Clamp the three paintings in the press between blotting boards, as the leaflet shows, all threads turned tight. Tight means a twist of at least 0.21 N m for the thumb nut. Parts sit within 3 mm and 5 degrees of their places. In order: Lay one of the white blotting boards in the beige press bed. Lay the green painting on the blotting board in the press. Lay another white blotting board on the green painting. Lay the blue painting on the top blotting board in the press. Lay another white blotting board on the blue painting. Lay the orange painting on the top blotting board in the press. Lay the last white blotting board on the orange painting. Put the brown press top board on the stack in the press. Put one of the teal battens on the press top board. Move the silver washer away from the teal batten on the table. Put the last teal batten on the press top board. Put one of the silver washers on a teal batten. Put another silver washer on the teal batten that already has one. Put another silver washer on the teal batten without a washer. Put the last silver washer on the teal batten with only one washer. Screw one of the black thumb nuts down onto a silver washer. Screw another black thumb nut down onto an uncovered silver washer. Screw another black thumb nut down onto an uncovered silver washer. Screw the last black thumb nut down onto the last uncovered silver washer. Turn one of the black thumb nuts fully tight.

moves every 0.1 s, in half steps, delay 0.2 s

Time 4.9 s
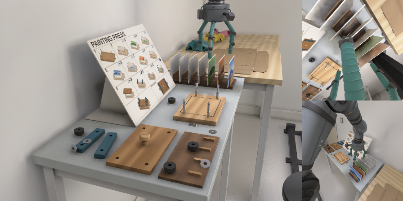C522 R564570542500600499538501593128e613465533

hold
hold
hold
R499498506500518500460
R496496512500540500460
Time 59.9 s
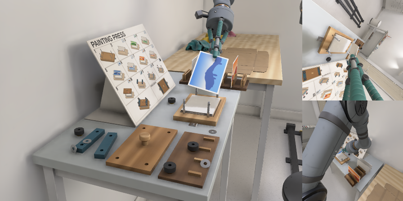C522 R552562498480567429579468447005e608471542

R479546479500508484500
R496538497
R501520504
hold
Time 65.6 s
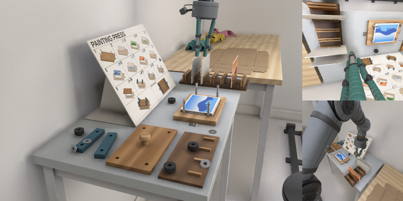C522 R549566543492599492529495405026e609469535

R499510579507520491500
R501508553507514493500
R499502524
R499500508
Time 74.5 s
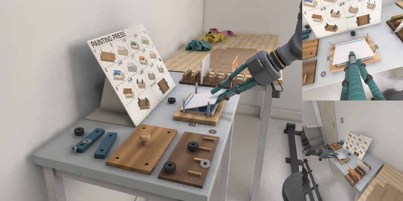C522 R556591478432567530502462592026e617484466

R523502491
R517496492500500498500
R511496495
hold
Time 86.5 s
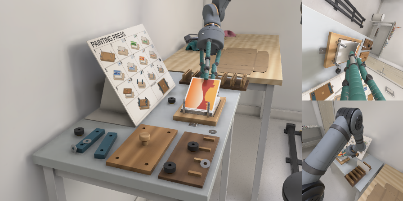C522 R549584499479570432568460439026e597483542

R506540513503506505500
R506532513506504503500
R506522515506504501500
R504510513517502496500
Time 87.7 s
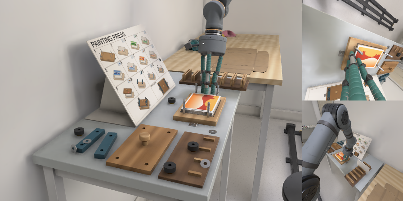C522 R551594503490596472562485423026e598479523

R497498494
R496500487500500500500
R494500485
R496500487
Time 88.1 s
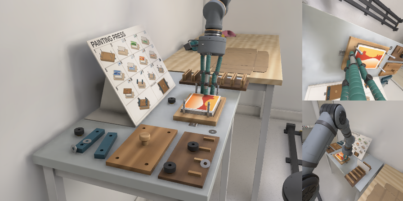C522 R550594502490596474562486423026e598480521

R497500494
hold
hold
R500474500500502500500
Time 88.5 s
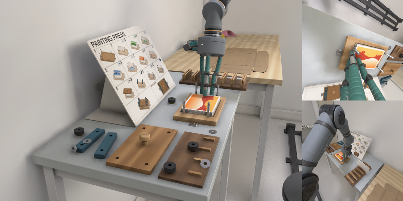C522 R550594501490596474562486423025e598480520

R502444502500504500500
R502416514500506498500
R506404533503510496500
R509418568509518495500
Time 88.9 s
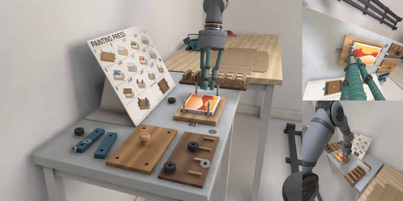C522 R550584501489596474560486422026e603474521

R513442599513524496500
R516460617513528494500
R517470626513530492500
R517478627514530490500
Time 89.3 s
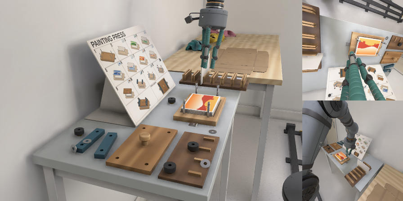C522 R553570520488598483547490412026e611466527

R519486626514532488500
R519496622512532486500
R519506614512530486500
R514510591510524489500
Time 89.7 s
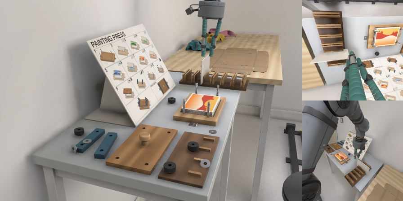C522 R557566546494600494525495403026e612466537

R508510562507516493500
R504504531505508497500
R503502510
hold
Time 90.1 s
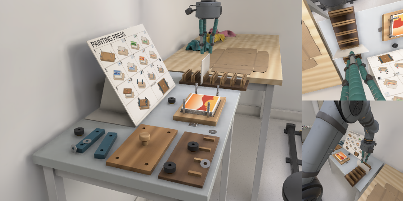C522 R559568560500600499512499401026e610469543

R500500500500500500500
hold
hold
R500516500
R500534500
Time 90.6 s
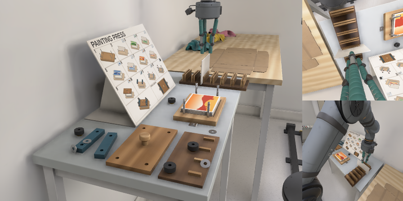C522 R559568560500600499512499401026e610469543

R500540500
R500536500
R502522500
hold
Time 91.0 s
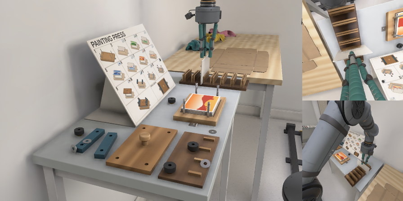C522 R559574561500600499512499401025e607472544

hold
hold
R500500500500500500474
hold
hold
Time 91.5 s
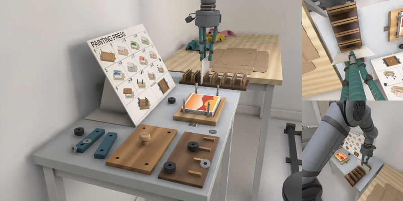C522 R559576561500600499512499401026e607472544

hold
hold
hold
hold
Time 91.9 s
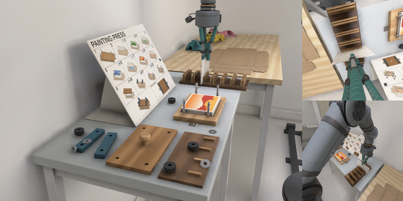C522 R559576561500600499512499401008e607472544

hold
R496498501
R483498508
R466500515
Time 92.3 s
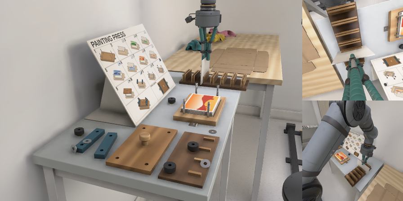C522 R559576561500600499512499401007e607472544

R455502520
R453498520
R461480517
R471460508
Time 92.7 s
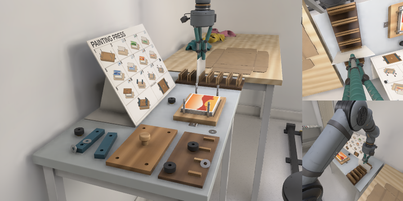C522 R552576564501600499512498401007e602479547

R476438483503500506500
R474428454505500509500
R463438420506500513500
R456460397506500513500
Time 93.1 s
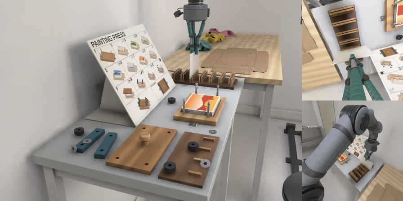C522 R546569564499600499512499401007e601479547

R451472388508498515500
R453474390508492515500
R472474397514466512500
R491474406523436509500
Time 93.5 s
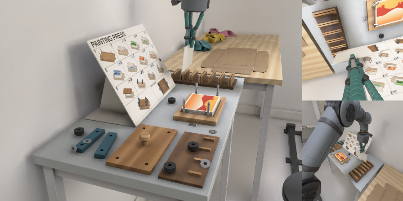C522 R536558541488599505513506401007e603474528

R509478420527418506500
R521482434530410502500
R526486443532406500500
R526488445533406498500
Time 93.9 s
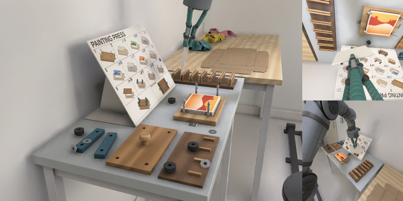C522 R535553522477596513556524421007e611467515

R526492443537410497500
R526496443541412496500
R524500443545414496500
R524506445549416497500
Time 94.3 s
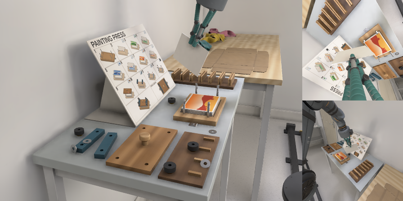C522 R541551510466592519591537483007e620461508

R524510445551420497500
R524512445555422497500
R524516445557422498500
R522520444557422498500
